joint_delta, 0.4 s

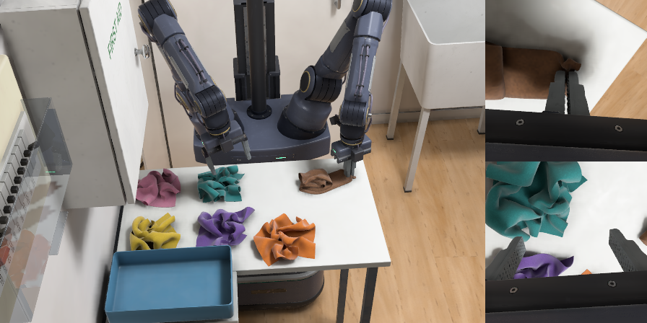R joints -25 14 -6 109 -9 60 5, 383 -102 995, 0 18 -98, -34 93 17, 100. L joints 10 12 7 124 -31 47 40, 347 254 895, 0 0 -100, -36 93 0, 3. Torso joints 476. Base. Camera 1709 -53 2169, -75 -1 -66, 3 100 -5

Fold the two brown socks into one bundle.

R500499500500500500500500 L437480525474471593553503 B500500500
